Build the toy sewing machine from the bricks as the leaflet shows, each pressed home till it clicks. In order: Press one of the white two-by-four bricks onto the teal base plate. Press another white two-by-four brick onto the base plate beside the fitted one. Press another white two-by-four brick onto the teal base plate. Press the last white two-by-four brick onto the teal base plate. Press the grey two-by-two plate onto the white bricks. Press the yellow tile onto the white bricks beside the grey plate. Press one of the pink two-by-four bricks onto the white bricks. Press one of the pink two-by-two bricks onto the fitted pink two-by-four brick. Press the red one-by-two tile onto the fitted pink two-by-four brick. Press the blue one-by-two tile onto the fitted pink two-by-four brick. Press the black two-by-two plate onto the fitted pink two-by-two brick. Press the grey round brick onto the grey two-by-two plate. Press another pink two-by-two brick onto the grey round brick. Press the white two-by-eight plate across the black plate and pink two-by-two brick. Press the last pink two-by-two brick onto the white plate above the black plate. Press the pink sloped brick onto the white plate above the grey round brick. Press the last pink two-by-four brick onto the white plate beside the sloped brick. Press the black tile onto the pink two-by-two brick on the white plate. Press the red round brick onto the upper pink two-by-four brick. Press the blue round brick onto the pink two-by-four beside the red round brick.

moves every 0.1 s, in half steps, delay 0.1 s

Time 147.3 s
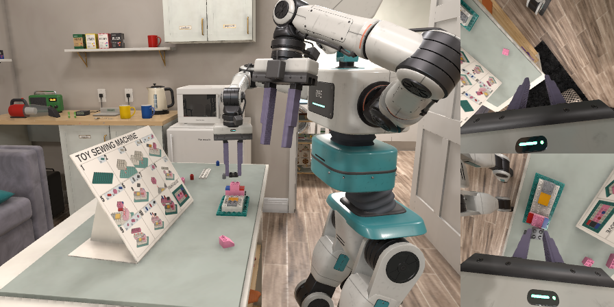C513 R501590558500600501400500505031e517509631 L521539442487598485576500435041e575498399

R504518474498520500500
R501524490498510500500
R500516498
R500508500
hold
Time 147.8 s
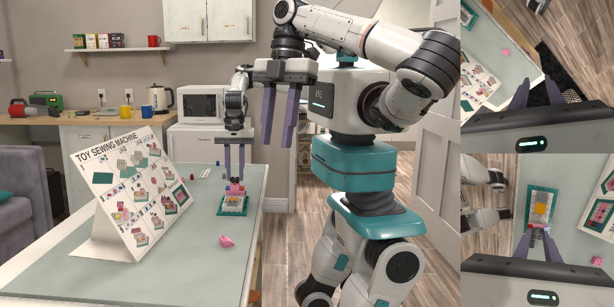C513 R501594556500600500401500512031e514511628 L521539442487598485576500435041e575498399

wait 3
R500502502
R500506502498500502500
R500506500
R500506500
R500508500
